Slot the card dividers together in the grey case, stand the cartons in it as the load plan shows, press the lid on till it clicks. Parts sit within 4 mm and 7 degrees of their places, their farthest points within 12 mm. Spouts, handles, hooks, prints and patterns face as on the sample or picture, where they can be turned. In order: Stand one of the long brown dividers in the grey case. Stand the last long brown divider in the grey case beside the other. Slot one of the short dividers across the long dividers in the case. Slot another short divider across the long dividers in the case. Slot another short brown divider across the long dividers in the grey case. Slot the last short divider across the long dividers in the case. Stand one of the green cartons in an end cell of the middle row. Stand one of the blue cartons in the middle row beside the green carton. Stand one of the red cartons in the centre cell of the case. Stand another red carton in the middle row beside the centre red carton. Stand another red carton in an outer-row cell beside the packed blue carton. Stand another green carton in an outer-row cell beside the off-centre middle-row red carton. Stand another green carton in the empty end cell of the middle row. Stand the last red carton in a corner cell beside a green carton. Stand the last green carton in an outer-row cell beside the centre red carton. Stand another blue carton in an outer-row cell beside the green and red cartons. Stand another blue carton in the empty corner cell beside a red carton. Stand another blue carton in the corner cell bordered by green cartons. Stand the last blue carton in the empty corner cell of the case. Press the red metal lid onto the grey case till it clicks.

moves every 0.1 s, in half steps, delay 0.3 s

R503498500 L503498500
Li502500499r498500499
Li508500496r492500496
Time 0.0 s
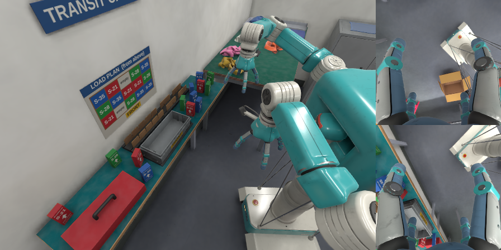C547 R560624433500600501497501400126t500427623i572500623m500572623r428500623e603586489 L557626342500600500503500600126t500573623i573500623m500427623r427500623e573589273

Li514500492r486500492
Li519500488r481500488
Li514500491r486500491
Li510500492r490500493
Li505500496r495500496
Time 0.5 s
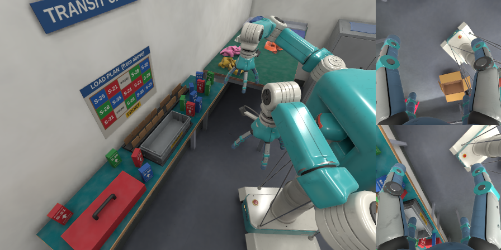C547 R560624433500600501497501400126t500427623i572500623m500572623r428500623e603586489 L557626342500600500503500600126t500573623i588500614m500427623r412500614e573589273

Li504500497r497500497
Li502500499
Ri502500499r498500499
Ri509500496r491500496
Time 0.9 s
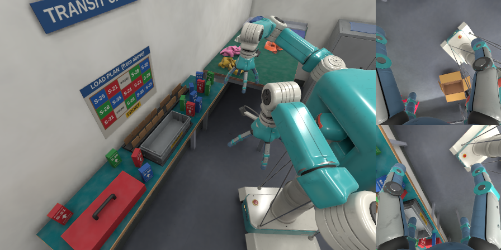C547 R560624433500600501497501400126t500427623i572500623m500572623r428500623e603586489 L557626342500600500503500600126t500573623i596500609m500427623r405500609e573589273

Ri512500494r488500494
Ri520500487r480500487
hold
hold
Ri506500495r494500495
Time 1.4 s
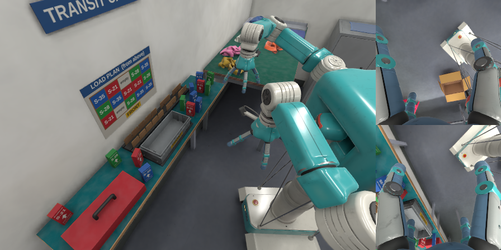C547 R560624433500600501497501400126t500427623i582500619m500572623r418500619e603586489 L557626342500600500503500600126t500573623i596500609m500427623r404500608e573589273

hold
Rt500501500i502500499m500499500r498500499 Lt500499500m500501500
R504498498500494500500t500509500m500491500 L504498498500506500500t500491500m500509500
R507500493500486500500t500512500m500488500 L507500493500516500500t500488500m500512500e504496491
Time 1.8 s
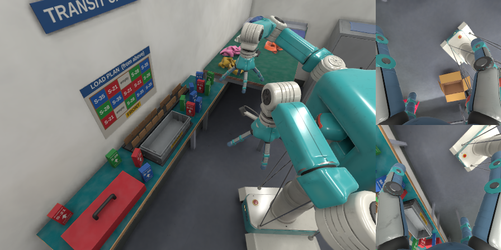C547 R560624433500600501497501400126t500427623i596500608m500572623r404500608e603586489 L557626342500600500503500600126t500573623i596500609m500427623r404500608e573589273

R515506479500466500500t500511500m500489500 L515504482500538500500t500489500m500511500e511486478
R526514462500440500500t500508499m500490499 L526510470500566500500t500492500m500511500e512496465
R533518453500422500500t500506500m500490500 L535512461500584500500t500494500m500511500
R536522449500414500500t500505500m500489500 L535516456500592500500t500495500m500511500
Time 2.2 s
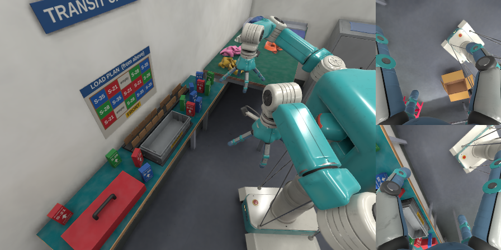C547 R562625431500600501510501401109t500439623i597500608m500561624r403500608e602586489 L558627340500600500518500598109t500561623i596500609m500439624r404500608e574588270

R537522448500412500500t500506500m500488500 L535516456500594500500t500495500m500511500
R537522448500412500500t500507500m500489500 L537516458500594500500t500494500m500511500
R537522450500414500500t500508500m500489500 L537514458500594500500t500492500m500511500
R536520452500418500500t500508500m500488500 L535514461500590500500t500492500m500512500
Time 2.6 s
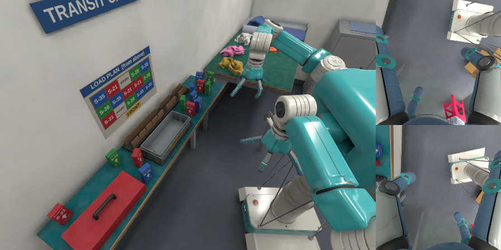C547 R570631419500600501573501432086t500448623i596500608m500547623r404500608e597590485 L567632330500600500581500558086t500553624i596500609m500453624r404500608e576592261

R526514462500436500500t500507500m500488500 L527510468498570499500t500492500m500512500
R516508477500462500500t500507500m500487500 L517506480498544499500t500493500m500513500
R509504491500482500500t500511500m500487500 L509502491500522500500t500489500m500513500
R504500498t500512500m500487500 L504498498500508500500t500488499m500513499
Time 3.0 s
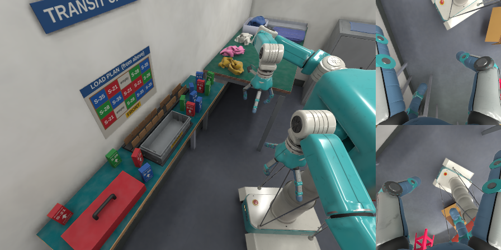C547 R576635410500600501598501479063t500457623i596500608m500533624r404500608e590594480 L573635322500600500600500504063t500543624i596500609m500467624r404500608e580597252

Rt500512500m500494500 Lt500487499m500507499
Rt500513500m500494500 L502498501t500487500m500506500
Rt500513500 Lt500488500
Rt500504498m500490496 Lt500497499m500506498
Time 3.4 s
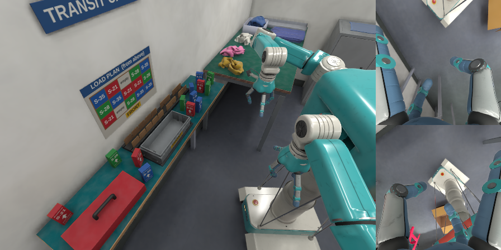C547 R577635409500600501599501484037t500471623i596500608m500521624r404500608e590594479 L574635321500600500600500497036t500529623i596500609m500479623r404500608e581598251

R503496500t500513493i497500502m500478488r503500502 L503496500t500487494i498500502m500522489r501500501
R503494500t500505498i499500500m500494497r501500500 Lt500495498i499500500m500507497r499500500
Rt500510497i497500502m500490495r503500502 L503496500t500488495i498500501m500514492r501500501
Rt500512494i496500503m500488492r504500503 Lt500503503i501500499m500489505r499500500
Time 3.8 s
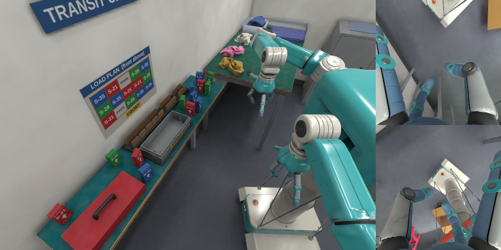C547 R577635409500600501599500483009t500484620i595500610m500507618r405500610e590594479 L574635321500600500600500497011t500516620i595500609m500492619r404500609e581598251

Rt500496503i502500499m500512505r498500499 Li503500497
Ri502500498m500516508r498500498 L502496501t500506504i505500495
Ri503500497r497500497 Li502500498 B501500501
Rt500496502m500507503 B509500504
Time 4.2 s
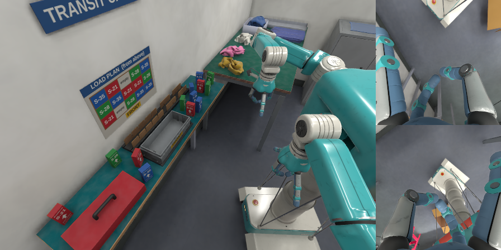C547 R577635409500600501599501483005t500488620i594500610m500507618r406500610e590594479 L574635321500600500600500497017t500516622i593500612m500486622r403500608e581598251

B521500509
Ri501500500r499500500 Li504500496 B534501516
Ri500500501r500500501 B545501522
Ri500500501r500500501 L497500498 B553501525
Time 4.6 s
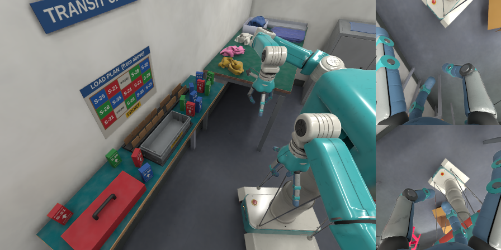C547 R573635409499600501599501484022t500482623i596500608m500517623r404500608e584594478 L571634321499600500600501498021t500518623i592500612m500483623r403500608e577598251

B558502525
B559503523
Ri501500499r499500499 B557503519
L502498501 B550504513
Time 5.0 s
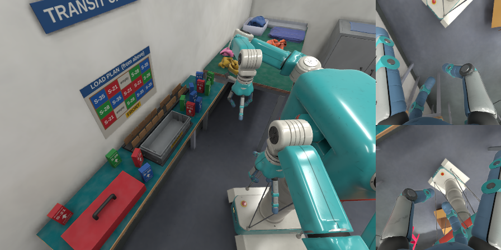C547 R543635401499600501600501493022t500482623i595500609m500518623r405500609e553594473 L548635314499600500600501507022t500518623i592500612m500483623r403500608e563598245

R506496502 B540504507
B527505498
B513505489
B509506483
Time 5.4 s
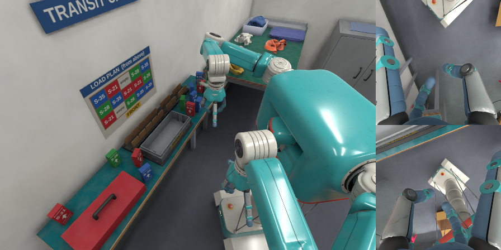C547 R520635394500600501600500501022t500482623i595500610m500518623r405500610e522594465 L532635307500600500599500514022t500518623i592500612m500483623r403500608e552598239

B519505484
B533504477
L485504497 B544502461
B552500450
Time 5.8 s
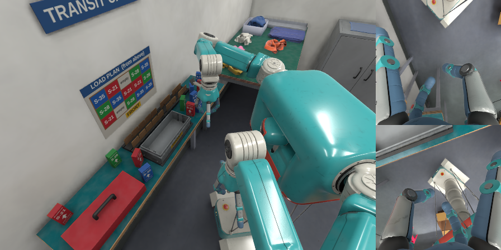C547 R517634394499600501600501500022t500482623i595500610m500518623r405500610e516594464 L528634307499600500599501513022t500518623i592500612m500483623r403500608e544598238

R504498505 B558498447
B559496452
B555495459
B547494468
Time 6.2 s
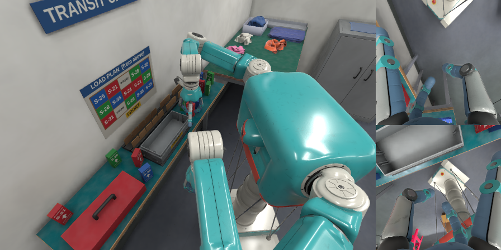C547 R495635399499600501599501490022t500482623i595500610m500518623r405500610e504594469 L497635312499600500600501504022t500518623i592500612m500483623r403500608e513598241

B535493482
R507494497 B521492499
B508491508
B502491498
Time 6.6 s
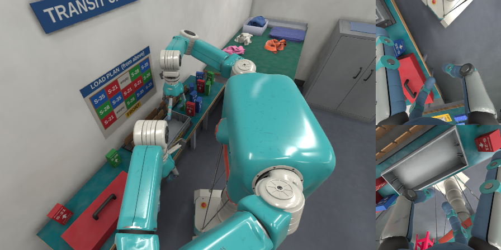C547 R482635407500600501598500479022t500482623i595500610m500518623r405500610e498594476 L475635320500600500600500493022t500518623i592500612m500483623r403500608e479598249

L506496499 B501492476
R502498504 L500498503 B501491456
R499500504 B501491443
L499498502 B501489436
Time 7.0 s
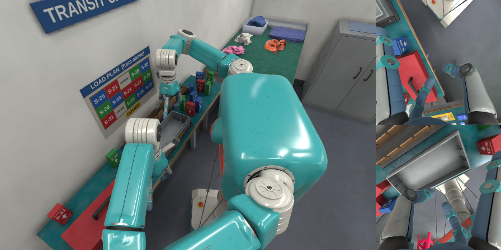C547 R482635409500600501597501476022t500482623i595500610m500518623r405500610e497594477 L472635322499600500599501490022t500518623i592500612m500483623r403500608e475598251

B501487436
B500484439
B500482443
R500498500 B499479449
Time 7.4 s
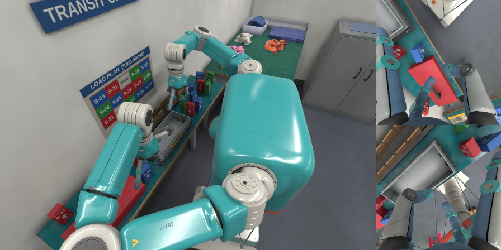C547 R490635422500600501591501459022t500482623i595500610m500518623r405500610e520594486 L465635338500600500596500472022t500518623i592500612m500483623r403500608e453598268

L502498501 B498477460
B498475473
L502498497 B497473483
hold
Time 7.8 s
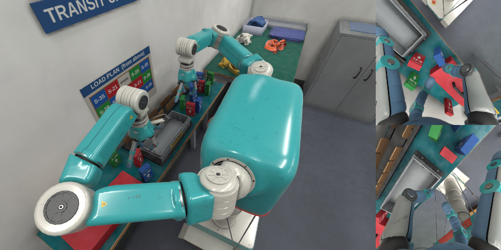C547 R499635431500600501583501445022t500482623i595500610m500518623r405500610e539594489 L460635352500600500590500457022t500518623i592500612m500483623r403500608e438598285

R502496497 L503496495
hold
hold
hold
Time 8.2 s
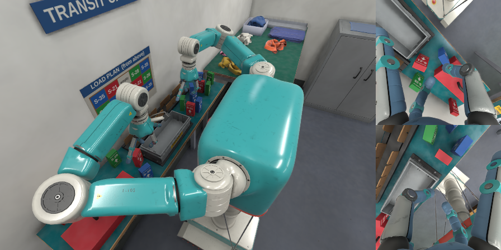C547 R501635431500600501582501443022t500482623i595500610m500518623r405500610e541594489 L461635353500600500589500455022t500518623i592500612m500483623r403500608e437598287

hold
hold
hold
hold
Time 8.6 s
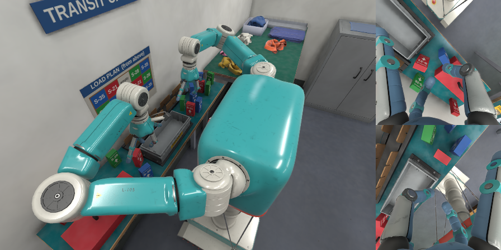C547 R501635432500600501582500442022t500482623i595500610m500518623r405500610e543594489 L461635354500600500589500454022t500518623i592500612m500483623r403500608e436598288

R499504509 L499504509 B500500500
R497512525 L497512525e499492519
R490530556498500499500 L489526554e497494542
R484544582 L481538579e497512571
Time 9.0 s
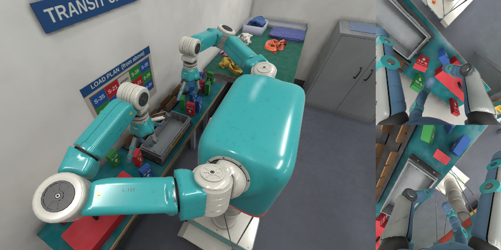C547 R501635432500600501582501443022t500482623i595500610m500518623r405500610e543594489 L460635355500600500589500454022t500518623i592500612m500483623r403500608e436598288

R481554597500500497500 L479550595e498528587
R479556600498500496500 L479552600
R478558602 L479554600500502500500
R479556603500500497500 L478554602
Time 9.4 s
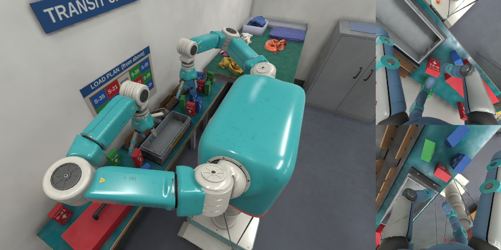C547 R497646451502600500582498442022t500482623i595500610m500518623r405500610e552601494 L456645373500600500589500454022t500518623i592500612m500483623r403500608e435600302

R481556604 L478552602
R480556601498500499500 L478552602
R481554597498500499500 L478550597
R482550588 L480546588
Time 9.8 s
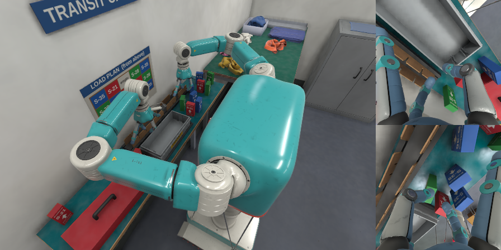C547 R492660474505600498582495442022t500482623i595500610m500518623r405500610e559607496 L450658396501600499589499453022t500518623i592500612m500483623r403500608e439607322

R486534561501500498500 L486532561
R494516533 L494516533
R499504512 L499502512
L500498503
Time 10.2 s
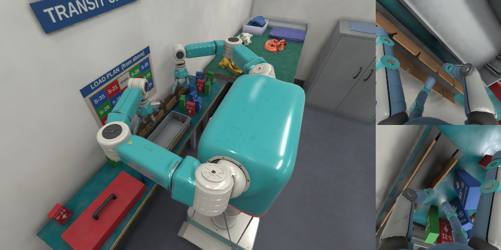C547 R488670490507600497581493442022t500482623i595500610m500518623r405500610e558612496 L446667412500600499588499453022t500518623i592500612m500483623r403500608e447612339

hold
R501496498
hold
hold
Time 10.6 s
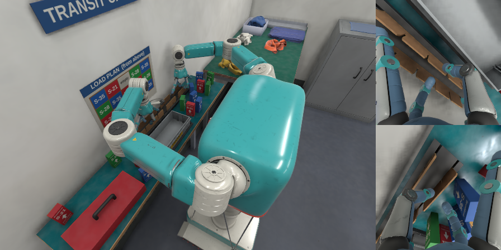C547 R488670491507600497581493442022t500482623i595500610m500518623r405500610e557613496 L446667413500600500588500453022t500518623i592500612m500483623r403500608e448612341

R501496498
hold
R501496498
hold
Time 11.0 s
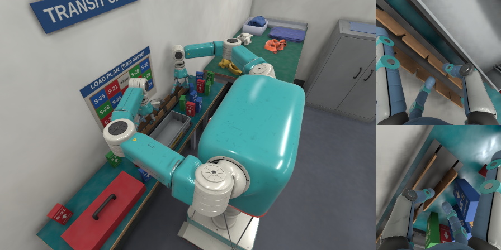C547 R488670491506600498581493442022t500482623i595500610m500518623r405500610e557613496 L446667413500600500589500453022t500518623i592500612m500483623r403500608e448613341

hold
R503496500 L502506501t500495500m500504501
L502518501
L502524501501500498500t500495500m500505500
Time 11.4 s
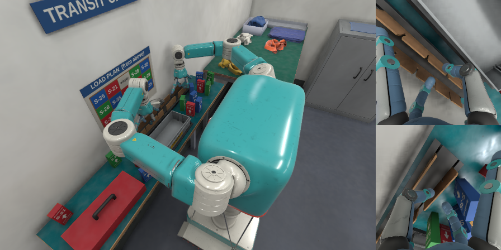C547 R488670491506600498581493442022t500482623i595500610m500518623r405500610e557613496 L446667413500600500589500454021t500518623i592500612m500483623r403500608e448613341

L500524500t500495500m500506500
L501516498t500495500m500506500
L503506500t500495500m500506500
Lt500495500m500507500
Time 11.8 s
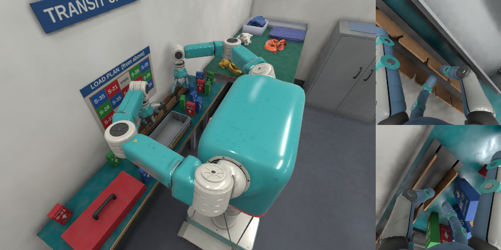C547 R488670491506600498582493442022t500482623i595500610m500518623r405500610e557612496 L446672414501600500589499454011t500512623i592500612m500488624r403500608e448615341

Lt500495500m500506499
Lt500498498m500504497r501500501
L501496498t500494495i502500498m500510493r503500503
L501484498t500490493i499500501m500515489r505500504
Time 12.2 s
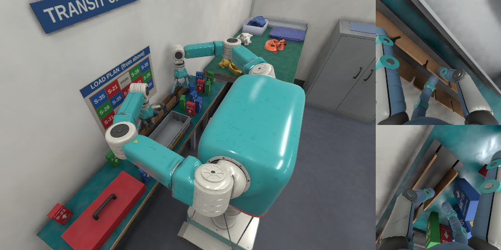C547 R488670491506600498581493442022t500482623i595500610m500518623r405500610e557612496 L446673414501600500589499454000t500507624i593500611m500493625r403500608e448616341

L501462498t500489493i496500503m500516489r505500504
L504428498i494500504m500515490r505500504
L511404495i493500505r505500504
L537414482503500500500i495500504
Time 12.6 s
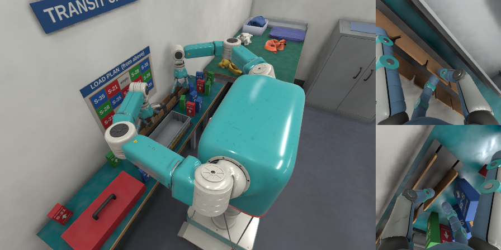C547 R488670491507600498581493442022t500482623i595500610m500518623r405500610e557612496 L446670414501600500589499454000t500506623i593500611m500495623r405500609e448614341

L567440467504502498500i495500504
L589468453504502498500
L600486448507500497500
L591498454505500496500
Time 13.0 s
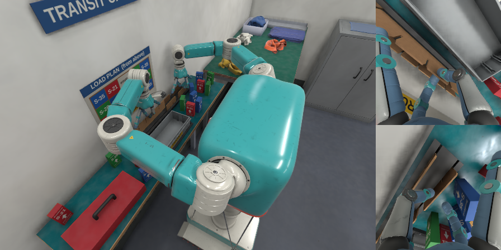C547 R488670491506600498582493442022t500482623i595500610m500518623r405500610e557612496 L456652409501600502588500453000t500506622i592500612m500495623r405500609e445605337

L572502463502500497500
L542510478501500498500
L517516493501500498500
L506512499
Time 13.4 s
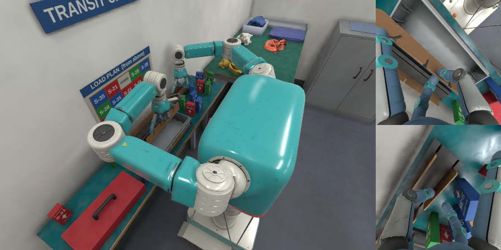C547 R488670491506600498582493442022t500482623i595500610m500518623r405500610e557612496 L474653400503600506588500453000t500506622i592500612m500495623r405500609e442606331

hold
hold
hold
L500512500502500501500
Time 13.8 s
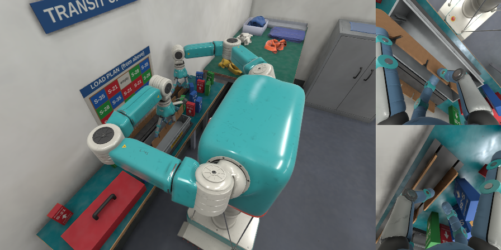C547 R488670491506600498582493442022t500482623i595500610m500518623r405500610e557612496 L475655400504600506588500453000t500506622i592500612m500495623r405500609e442607331

L501524498502498501500
L499518494
L497508493499500502500
L500506497495500504500
